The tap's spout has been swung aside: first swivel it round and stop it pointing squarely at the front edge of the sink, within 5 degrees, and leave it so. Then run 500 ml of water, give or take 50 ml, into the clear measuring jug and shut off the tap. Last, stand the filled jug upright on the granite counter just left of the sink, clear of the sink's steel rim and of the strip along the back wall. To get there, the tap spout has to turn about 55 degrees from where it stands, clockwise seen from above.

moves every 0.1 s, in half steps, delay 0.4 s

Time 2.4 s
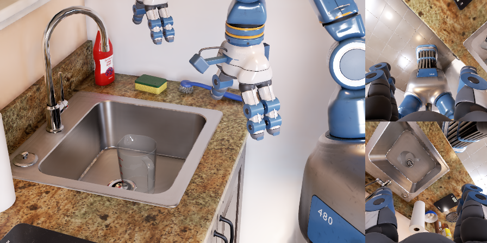C529 R482613568500600500547500412114t500428616i515570617m485570617e560553567 L524607454500600500453500588115t500572616i515429617m485429617e601550448

hold
R500504500 L500504500
R500516500e500516500 L500516500e500516500
R500530500e500534500 L500530500e500534500
R502542499e500542500 L502542499e500542500
R500550500e500542500 L501550502e500542500
R501550502e500542500 L501550502e500542500
R503542501e500542500 L500542500e500542500
R502538499e500540500 L502538499e500540500
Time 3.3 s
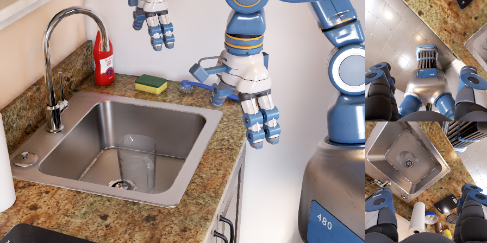C529 R482619568500600500547500412114t500428616i515570617m485570617e560559567 L524613454500600500453500588115t500572616i515429617m485429617e601556448

R500540500e500540500 L503540501e500540500
R500538500e500540500 L501538502e500540500
R500538500e500540500 L500538500e500540500
R501536502e500540500 L500536500e500540500
R501526502e502540499 L500526500e500540500
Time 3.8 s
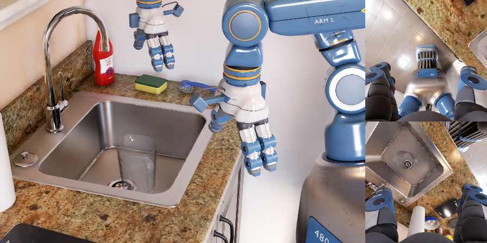C529 R482632568500600500547500412114t500428616i515570617m485570617e560571567 L524626454500600500453500588115t500572616i515429617m485429617e601567448

R502510499e502522499
hold
L503500501
R501502502
hold
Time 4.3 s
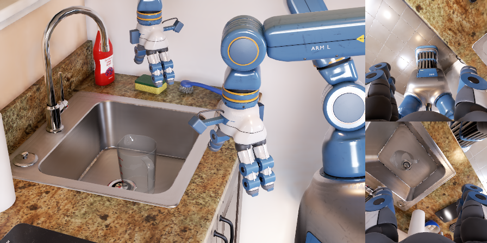C529 R482640568500600500547500412114t500428616i515570617m485570617e560581567 L524633454500600500453500588115t500572616i515429617m485429617e601577448

R499502503t500501500i500498500m500498500
R496502516499502505500t500507500i500492500m500492500
R491502533496504514500t500512500i500488500m500488500
R484504557493508525500t500511500i500489500m500489500
R477506577491510533500t500510499i500490499m500490499
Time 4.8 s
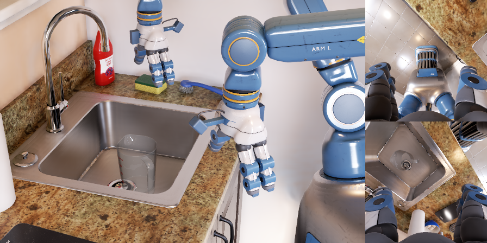C529 R482640568500600500547500412114t500429616i515570618m485570618e560580567 L524633454500600500453500588115t500572616i515429617m485429617e601576448

R475508588489512536500t500510499i500490499m500490499
R474508591488512539500t500511500i500489500m500489500
R472508592489512541500t500511500i500488500m500488500
R473508594489512541500t500512500i500488500m500488500
R471508595489512541500t500511500i500488500m500488500
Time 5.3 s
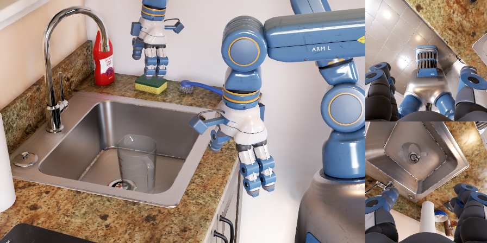C529 R477641585476597494539504408089t500443616i515555617m485555617e565579570 L524633454500600500453500588115t500572616i515429617m485429617e601576448

R471510595489514541500t500506500i500496500m500496500
R471510595489514541500t500506499i500495499m500495499
R473510589490512538500t500502500i500498500m500498500
R476508571493510532500t500503500i500498500m500498500e500534553
R483508551495506524500t500512497i500491498m500491498e519534561
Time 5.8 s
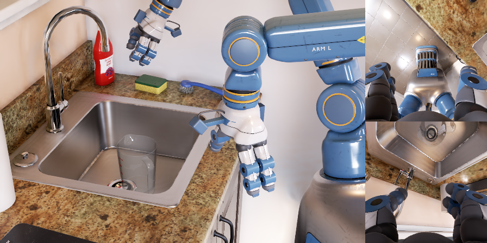C529 R470644610441580489526506404059t500458616i515540618m485540618e566582577 L524633454500600500453500588115t500572616i515429617m485429617e601576448

R488504544495506519500t500501500i500499500m500499500e526534561
R488502539494506517500t500509498i500493499m500493499e527536559
R485502546493506520500t500497501i500501501m500501501e527548563 L500500500
R480506562493508527500e530572577
R481506571492510530500e528588581
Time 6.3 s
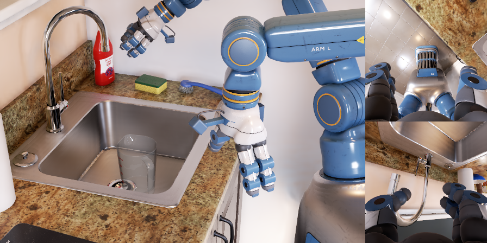C529 R464646629421561490516504401046t500466615i515535616m485535616e567591591 L524633454500600500453500588115t500572616i515429617m485429617e601577448

R485502559493508527500e520576560
R489500536497504518500e511552535
R493500511498502508500
R498500501
hold
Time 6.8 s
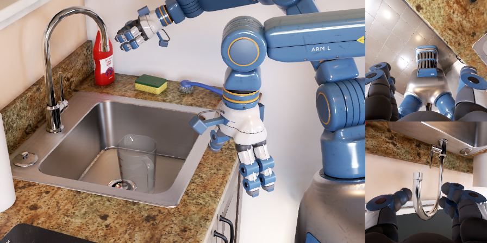C529 R459647645409541493508500400049t500463616i515535617m485535617e574609609 L524633455500600500453500588115t500572616i515429617m485429617e601577448

hold
R485506497t500504500i500495500m500495500
R467512496t500505500e474526503
R457516497i500495500m500495500e465538506
R455518498502498499500t500505500i500495500m500495500e460540502
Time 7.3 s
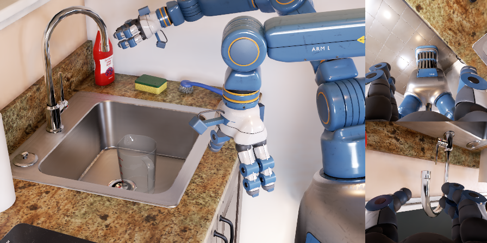C529 R459647646407537493507500400049t500463616i515535617m485535617e574612611 L524633454500600500453500588115t500572616i515429617m485429617e601576448

R459514496t500505500i500495500m500495500e461536500
R466512497t500505500i500495500m500495500e467530498
R481506499t500505500i500495500m500495500
R496502500t500505500i500495500m500495500
Rt500505500i500495500m500495500
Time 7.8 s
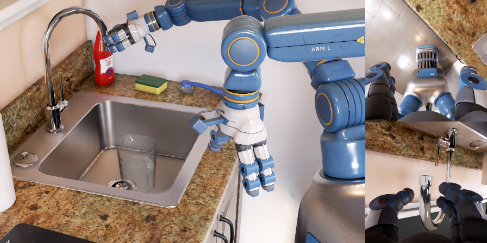C529 R448652645408538492509500400037t500469616i515529617m485529617e565621612 L524634454500600500453500588115t500572616i515429617m485429617e601577448

R503498498t500505500i500495500m500495500
R508500486500504500500t500505500i500494500m500494500
R518500471500508500500t500499500i500494500m500494500e542474508
R527498455500512500500t500499500i500494500m500494500e555466508
R530496444500514500500i500494500m500494500
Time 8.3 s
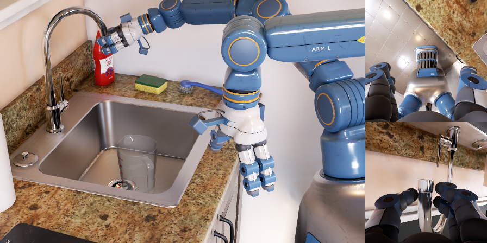C529 R446652645408538492508500400024t500476616i515523618m485523618e563623612 L524633454500600500453500588115t500572616i515429617m485429617e601577448

R529498437500516500500i500493500m500493500
R522500434500516500500i500498499m500492502
R517500433500516500500m500492501
R512500433500516500500m500492500
R508500433500516500500t500502499i500497498m500494498
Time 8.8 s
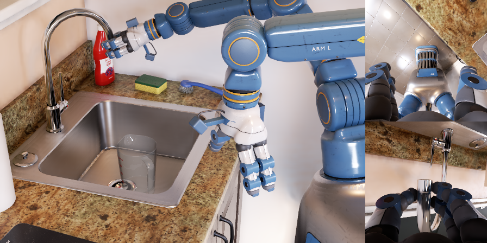C529 R452652633407538504496500400019t500475616i515517619m485516618e575612612 L524633454500600500453500588115t500572616i515429617m485429617e601577448

R502500432500516500500t500505498i500494498m500497498
R498500432500516500500t500509496i500493497m500493495
R495500436500514500500t500511495i500492496m501492494
R495500447499512498500m501493495
R496498461499510498500m501495497
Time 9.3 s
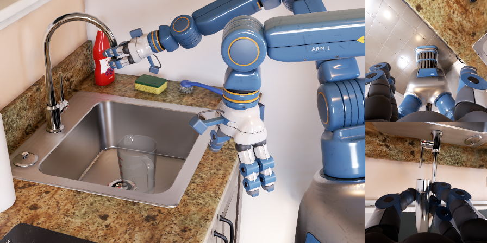C529 R455653614409537518481501402016t500474617i515515617m484511621e574598602 L524634454500600500453500588115t500572616i515429617m485429617e601577448

R499498478i501491495
hold
hold
hold
R506498499t500506498i501492496m502496498
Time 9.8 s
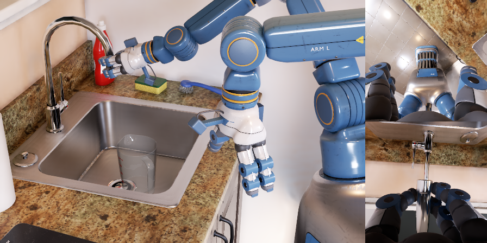C529 R453653602412538528470500405013t500476615i514516618m484509619e567592592 L524634454500600500453500588115t500572616i515429617m485429617e601577448

Rt500502499i500497499m501499499
Rt500499500i500501500m500501499
Rt500499500m500503498
Rt500498499i500502499m500505499
R506500499t500498499i500502499m500503498
R519504496495496491500t500495500i500507499m500509500
R535508494491494480500t500488500i501514500m501516498
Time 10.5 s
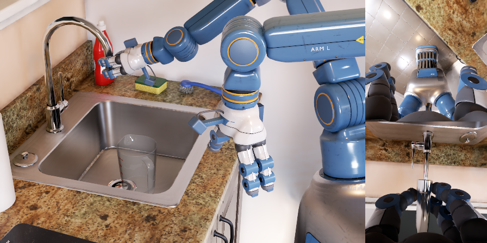C529 R453653602412538527470500404017t500475616i514517619m484511619e567592592 L524634454500600500453500588115t500572616i515429617m485429617e601577448

R561518490486490467500t500488500i501513500m502521497
R579530489481488458500t500493500m501516498
R575542498477490460500t500499500m501508500
R564552507477494465500t500503500i500502500m500502501
R560566516476498466500t500504500m500499501
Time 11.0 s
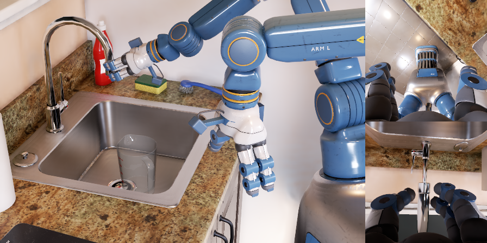C529 R461655600417552521475498403038t500465616i515527618m484525617e571585585 L524634454500600500453500588115t500572616i515429617m485429617e601577448

R558578525476500466500
R554586529476504466500
R545590527471510466500
R532586523469522470500
R518580520470534471500
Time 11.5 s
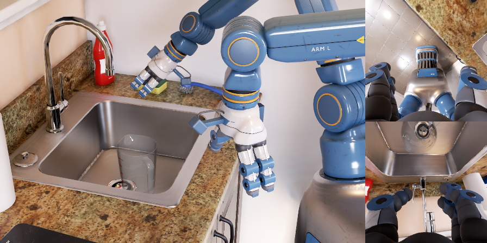C529 R479671603439579502477485404043t500466616i515531618m485532617e570581579 L524634454500600500453500588115t500572616i515429617m485429617e601577448

R507572517470542476500
R498564513472546479500
R493556511474548483500
R489550509478548485500
R490538506482540489500
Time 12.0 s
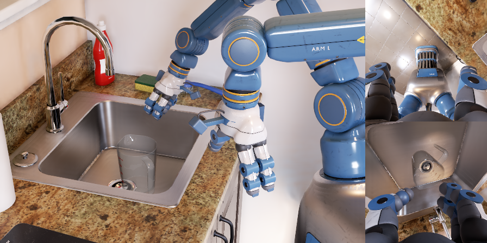C529 R486694609462592488449469420042t500467615i515531618m485532617e559593588 L524634454500600500453500588115t500572616i515429617m485429617e601577448

R492526502487530494500
R495514503493518495500
hold
hold
hold
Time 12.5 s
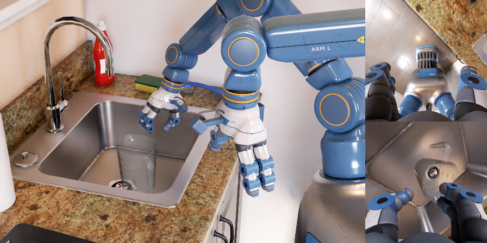C529 R484706611468593484419464453042t500467615i515531618m485532617e550603591 L524634454500600500453500588115t500572616i515429617m485429617e601577448

hold
R499514498t500503500i500496499m500497500
R496532498t500504500i500494499m500496500
R495542499i500495500m500496500
R495546499499500503500t500504500i500495500m500495500
R494548497t500504500i500496500m500496500
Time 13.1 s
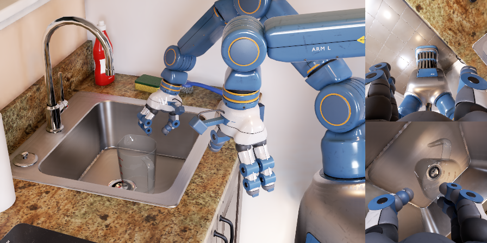C529 R484708611469594483417465456041t500467615i515531618m485531617e549604591 L524633454500600500453500588115t500572616i515429617m485429617e601577448

R494546497t500504500i500495500m500495500
R494540497t500504500i500495500m500495500
R496534498t500504500i500495500m500495500
R497518499t500504500i500495500m500495500
R500504500t500504500i500495500m500495500
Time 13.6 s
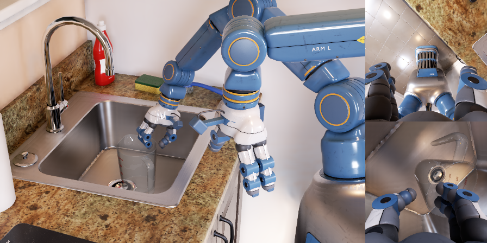C529 R482721610468593483418464456029t500473616i515524617m485526617e545613595 L524633454500600500453500588115t500572616i515429617m485429617e601577448

Rt500504500i500495500m500495500
Rt500504500i500495500m500495500
Rt500504500i500494500m500495500
Rt500504501i500493503m500495500
Rt500504500i500493502m500493502
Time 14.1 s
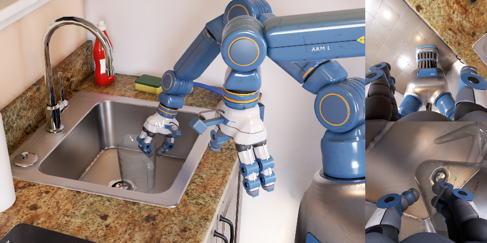C529 R481725610468593483418464456018t500478616i515518618m485519618e544617596 L524633454500600500453500588115t500572616i515429617m485429617e601577448

Rt500505500i500492500m500493502
Rt500506500m500492501
Rt500500499i500494498m500493499
Rt500504497m500495497
Rt500512491i500488493m500488492
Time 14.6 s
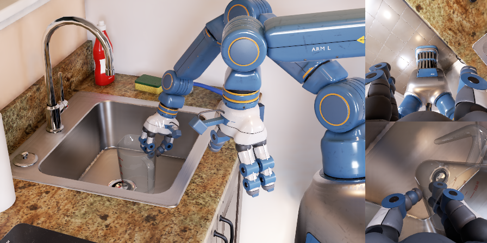C529 R481725610468593483418464456006t500483616i515512621m485513620e544616596 L524634454500600500453500588115t500572616i515429617m485429617e601577448

Rt500517488i500485491m500486490
Rt500516490m500487492
Rt500514491i500487492
hold
R500498500
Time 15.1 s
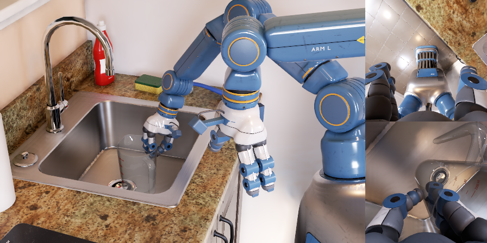C529 R481725610468593483418464456000t500486615i515508619m485509619e544617596 L524634454500600500453500588115t500572616i515429617m485429617e601577448

R498486501
R493474500
R476472498
R455476498t500514490i501485491m499485490
R442486499t500516489i501483490m499483489
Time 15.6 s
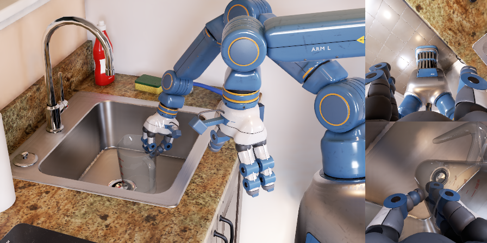C529 R481724610468593483418464456000t500486615i515508620m485510620e544616595 L524634454500600500453500588115t500572616i515429617m485429617e601577448

R439498498t500518486i501481488m499482487
R450512497t500519486i500480487m499481487
R464522498t500519485
R481524499
R496522500
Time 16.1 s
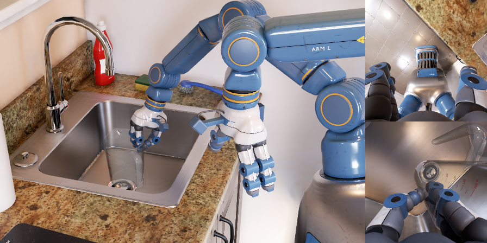C529 R469720610468593483418464456000t500486615i515508619m485509619e538619591 L524634454500600500453500588115t500572616i515429617m485429617e601577448

R503512501
hold
R500500500
hold
Rt500515490i501486491m499486491
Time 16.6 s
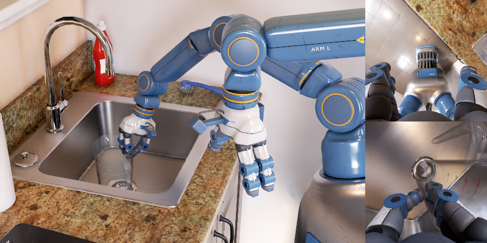C529 R464726609468593483418464456000t500486615i515507619m485509619e535626591 L524633454500600500453500588115t500572616i515429617m485429617e601577448

R502502499t500505497i500495497m500495497
Rt500499500i500501500m500501499
Rt500498500i500502497m500503498
R500502500t500498500i500503497m500505499
Rt500497500i500504498m500503498
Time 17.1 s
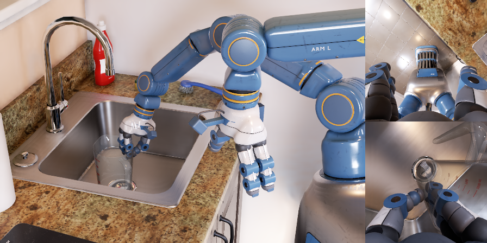C529 R464726609468593483418464456000t500486615i515508620m485510619e535626591 L524634454500600500453500588115t500572616i515429617m485429617e601577448

Rt500494500i500510499m500508498
Rt500486500i500516499m500512499
Rt500489501i500513499
Rt500494501i500509500
R501496502
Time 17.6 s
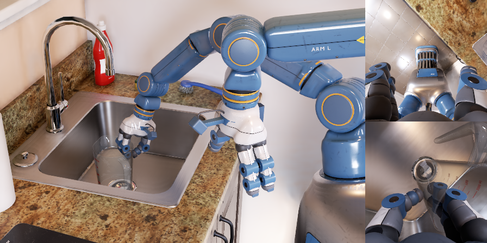C529 R464726609468593483418464456008t500483615i515513617m485514617e535627591 L524634454500600500453500588115t500572616i515429617m485429617e601577448

R504476502
R506454503
R509438504501500502500
R508430507502498503500
R499424514510488513500m500501500
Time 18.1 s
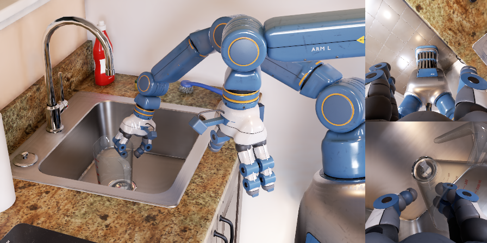C529 R464724610468593483418464456029t500473616i515525617m485524617e535625591 L524634454500600500453500588115t500572616i515429617m485429617e601577448

R488426523520478523500
R481434527527472531500
R476442530530470536500
R471446530531470538500
R468450528534470538500
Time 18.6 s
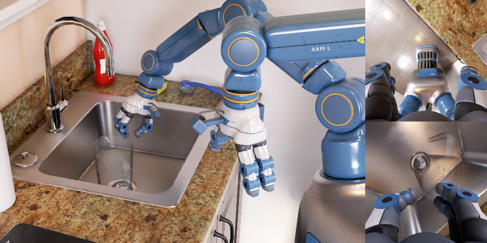C529 R464705613460591488426460446029t500473616i515525617m485525617e542612590 L524634454500600500453500588115t500572616i515429617m485429617e601577448

R462452526535472540500
R458458527535476540500
R450462526536480542500
R444464523537484544500
R438468520537486544500
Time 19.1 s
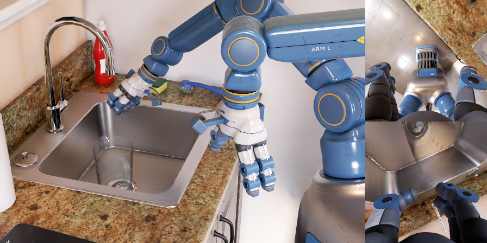C529 R456691620432573498460461417029t500473616i515525617m485526617e553609599 L524634454500600500453500588115t500572616i515429617m485429617e601577448

R433472515538488545500
R428474516536492546500
R425476518532496544500
R427484517524500534500
R431494512517502525500
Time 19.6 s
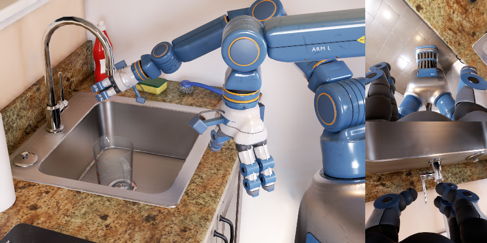C529 R440681626409540506486482403029t500473616i515525617m485526617e561631613 L524633454500600500453500588115t500572616i515429617m485429617e601577448

R438498505510504517500
R444502502505506513500
R449502499502506508500
R461506500500506504500
R477504497
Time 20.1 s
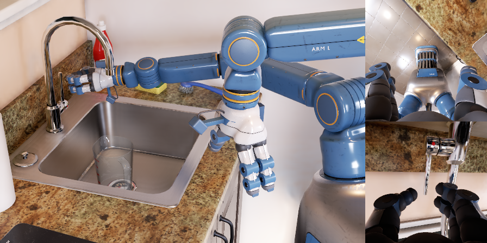C529 R421677631401511512488500401029t500473616i515525617m485526617e550661609 L524634454500600500453500588115t500572616i515429617m485429617e601577448

hold
R500498500
hold
Rt500502500i501498500m500498500
Rt500505500i501496500m500496500
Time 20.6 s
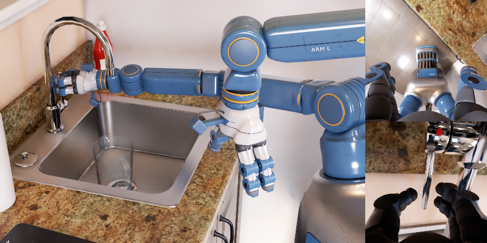C529 R413678632401507516484500401029t500473616i515525617m485526617e539667599 L524634454500600500453500588115t500572616i515429617m485429617e601577448

hold
Rt500505500i500495500m500496500
Rt500505500i500495500m500496500
Rt500505500i500495500m500496500
Rt500505500i500495500m500495500
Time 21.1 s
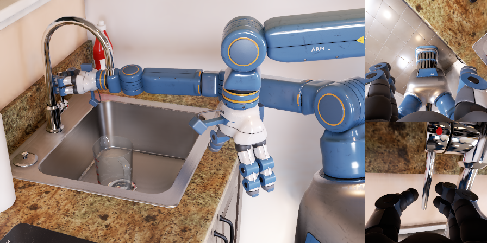C529 R412678632401507516484500401024t500477616i515523617m485523617e539667599 L524634454500600500453500588115t500572616i515429617m485429617e601577448

Rt500505500i500495500m500495500
Rt500505500i500495500m500495500
Rt500500499i500494502m500495500
Rt500499499i500493502m500494502
Ri500492501m500493503
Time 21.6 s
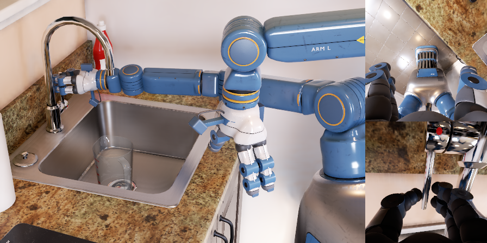C529 R412677632401507516484500401012t500483616i515517618m485518617e539667599 L524634454500600500453500588115t500572616i515429617m485429617e601577448

Rm500492501
Ri500494498
Rt500503499i500497498
Rt500509495i500492495m500492494
Rt500514491i500487492m500489491
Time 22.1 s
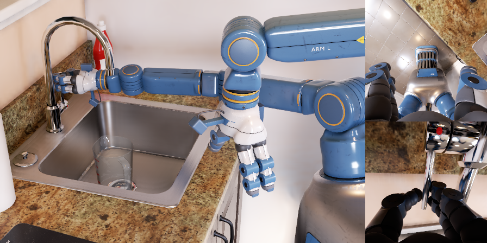C529 R412677631401507516484500401007t500482616i515511621m485512621e539667599 L524634454500600500453500588115t500572616i515429617m485429617e601577448

Rt500515490i500485491m500488491
R504500500t500513492m500491494
R511502496501500502500t500511493m500494496
R520504495501500506500i500489493
R529504495502500508500i500490494m500497498
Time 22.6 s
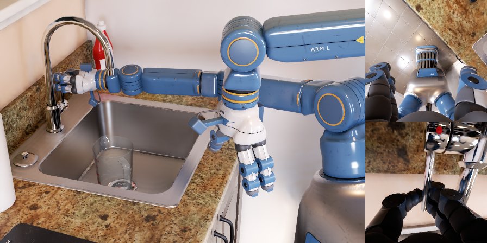C529 R412678632401507516484500401000t500486613i515508619m485504616e539667598 L524634454500600500453500588115t500572616i515429617m485429617e601577448

R533506493502500508500m500498499
R531508494501500506500m500495497
R528506496501500506500t500507495
R520502498i501489494m500494497
hold
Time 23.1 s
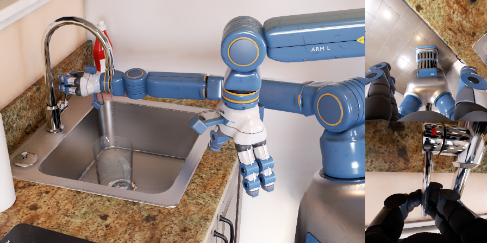C529 R417678630401501516484500401000t500490612i515505618m485502615e545673602 L524634454500600500453500588115t500572616i515429617m485429617e601577448

hold
Ri500487492
Rt500505497i500490494m501496498
Rt500502499i500496498m500499499
R505500504t500499500i500501500m500501499
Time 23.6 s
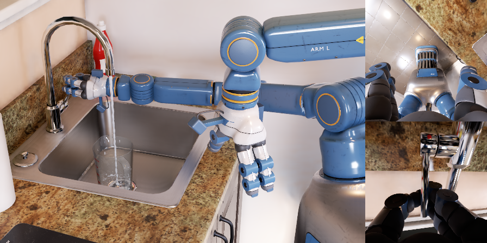C529 R420679629401499515485500401000t500490612i516506619m484500615e549677604 L524634454500600500453500588115t500572616i515429617m485429617e601577448

Ri500501501m500505499
Rt500498500i500501501m500504498
Rt500498500i500501501m501506500
Rt500494501i500504502m501507500
Rt500486502i500511499m501514503
